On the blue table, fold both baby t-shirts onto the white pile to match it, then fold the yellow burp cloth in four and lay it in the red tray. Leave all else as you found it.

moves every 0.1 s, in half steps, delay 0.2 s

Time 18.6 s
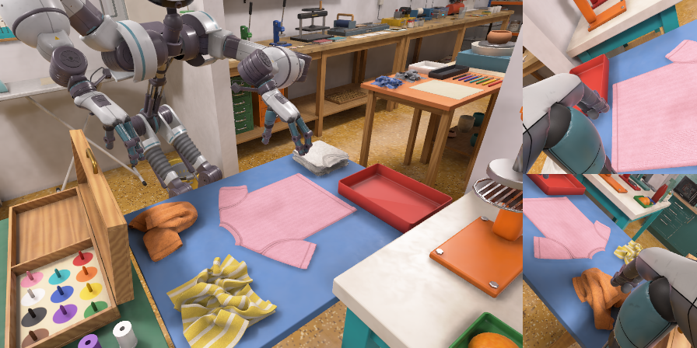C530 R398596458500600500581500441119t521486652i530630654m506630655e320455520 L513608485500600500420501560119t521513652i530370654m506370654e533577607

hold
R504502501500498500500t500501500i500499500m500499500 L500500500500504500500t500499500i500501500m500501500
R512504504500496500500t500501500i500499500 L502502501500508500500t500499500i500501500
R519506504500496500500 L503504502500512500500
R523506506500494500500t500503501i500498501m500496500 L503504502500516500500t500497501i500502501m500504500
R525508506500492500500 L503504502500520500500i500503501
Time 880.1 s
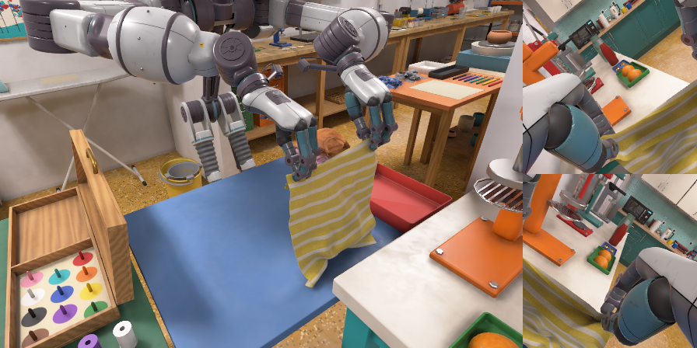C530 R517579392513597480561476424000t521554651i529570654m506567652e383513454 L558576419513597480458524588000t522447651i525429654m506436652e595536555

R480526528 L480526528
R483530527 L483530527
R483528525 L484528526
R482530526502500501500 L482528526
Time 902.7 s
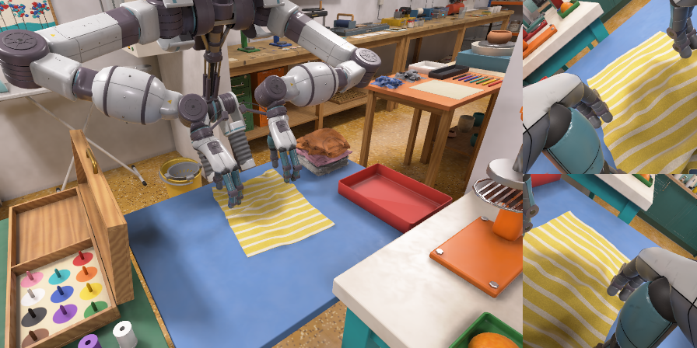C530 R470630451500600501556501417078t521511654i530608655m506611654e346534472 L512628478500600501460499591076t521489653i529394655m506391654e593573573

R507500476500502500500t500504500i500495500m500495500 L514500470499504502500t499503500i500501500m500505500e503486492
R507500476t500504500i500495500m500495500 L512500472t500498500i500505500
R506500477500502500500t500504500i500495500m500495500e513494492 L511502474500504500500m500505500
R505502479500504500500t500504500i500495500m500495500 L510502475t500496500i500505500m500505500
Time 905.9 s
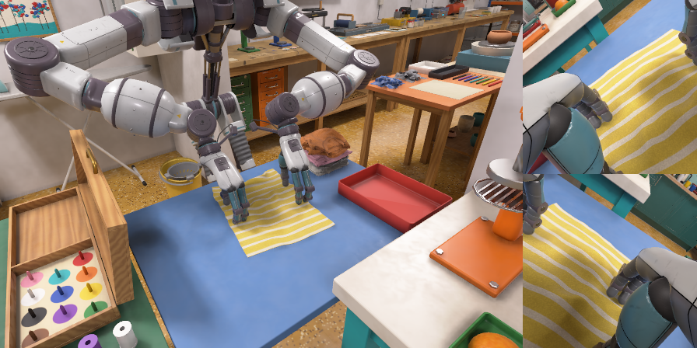C530 R475639442500600499551499414073t522511653i530605655m506605655e353538467 L519636463500600500460500592082t521493653i530391655m506391654e591574570

hold
hold
hold
hold
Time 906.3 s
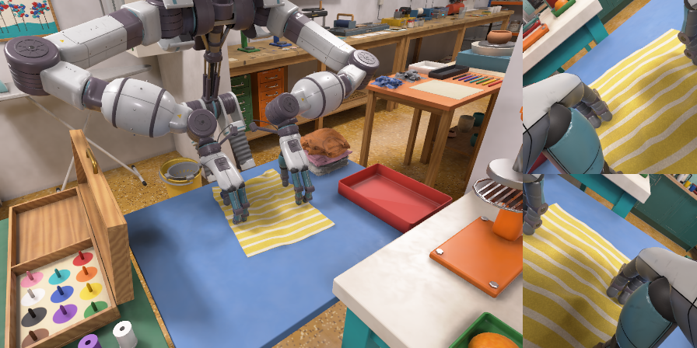C530 R475639442500600499551499414073t521511653i530605655m506605655e354538467 L519637463500600500460500592082t521493653i530390655m506390654e591574570

R500504500 L500502500
R500506500 L500504500
R500506500 L500506500
R500506500m500501500 L500506500
L500508500
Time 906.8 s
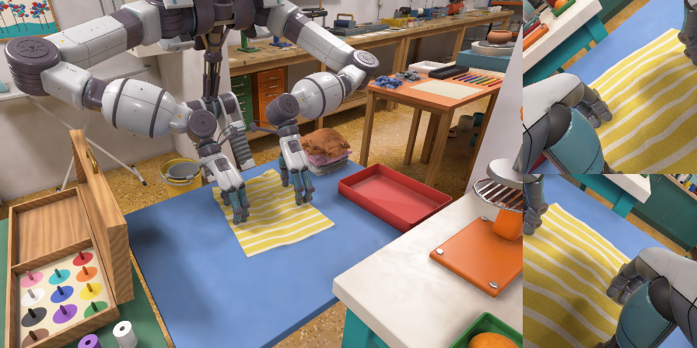C530 R475639442500600499551499414073t521511653i530605655m506605654e354538467 L519637463500600500460500592082t521493653i530390655m506390654e591574570

hold
R500506500 L500506500
hold
hold
Rt500499500 Lm500499501
Rm500501501 L500504500
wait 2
Rt500501500i500499500m500499501 Lt500498500i500501500m500501501
Rt500504500i500498500m500499500 Lt500496500i500502500m500501500
Rt501513499i500492499m500496499 L500506500t501486500i500508500m500505500
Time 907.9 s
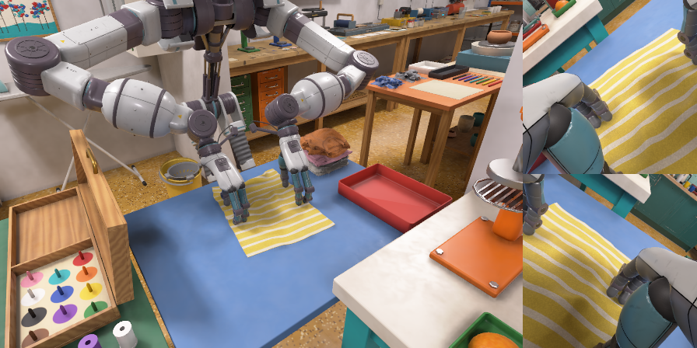C530 R475639442500600499551499414073t521511653i530605655m506605654e354538467 L519637463500600499460501592083t521494653i530390655m506390654e591575570

Rt501521498i500487499m500493499 Lt501477499i500514500m500508499
Rt501524497i500485499m500491499 L500506500t501474497i500517499m500511499
Rt501516498m500491499 Lt501482497m500511499
Rt500506499m500493500 Lt500493499i500508499m500508500
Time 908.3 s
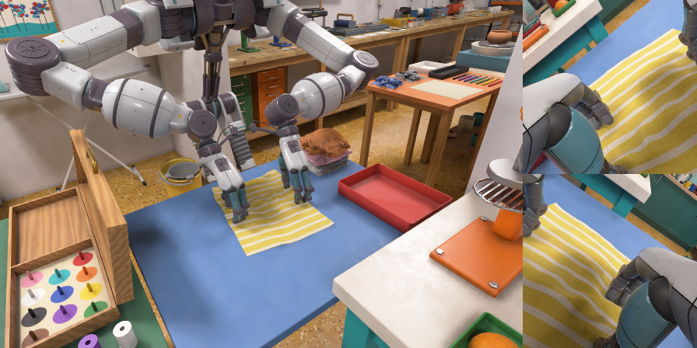C530 R475639442500600499551499414052t522524652i530595654m506600654e354538467 L519637463500600499460501592059t522478653i530401655m506396654e591575570

Rt500496501i499500500m500498501 Lt500504501i500501500m500502501
Rt499488502i500507501m500504501 Lt499514502i500493501m500496501
Rt499483502i500510501m500507501 Lt499520502i500489501m500492501
Rt499484502i500510501m500507501 Lt499518501i500488500m500492501
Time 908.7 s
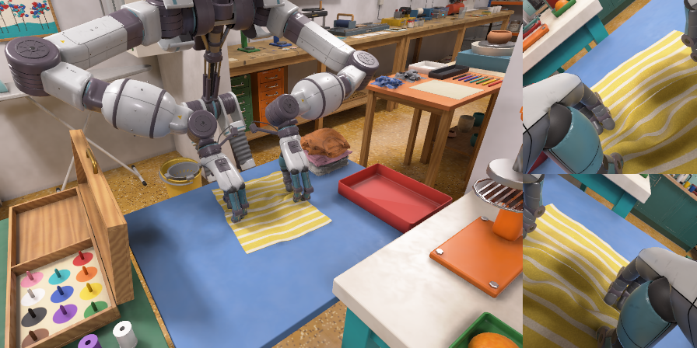C530 R476639442500600499551499414037t522533651i530589654m506593654e354538467 L519637462500600499460501592041t522468652i530409654m506405654e591575570

Rt500487501i500508500m500505501 Lt500514501i500490500m500493501
Rt500490501i500505500m500504501 Lt500509500
Rt500493500i500501500 Li500498500m500495501
Rt500501500i500498500m500500501 Lt500498500i500502500m500499501
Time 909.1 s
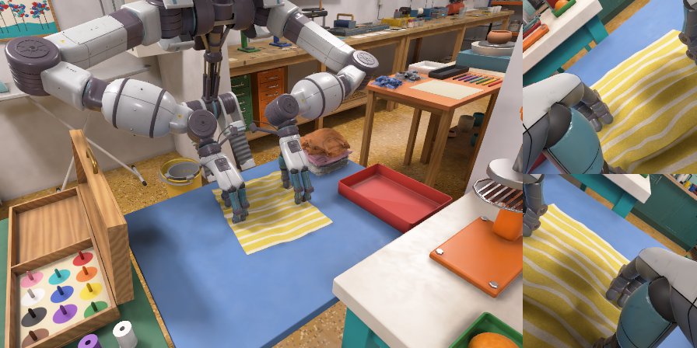C530 R475639442500600499551499414062t521517653i530600655m506599654e354538467 L519637463500600499460501592071t521488653i530395655m506398654e591575570

Rt500506499m500499500 Lt500498500i500501500
Rt501518498i500492499m500495499 Lt501486500i500507500m500504500
R498508499t502529495i500484498m500491498 Lt502474497i500515499m500509499
Rt503535492i500479496m501487497 Lt503462493i500524497m500514498
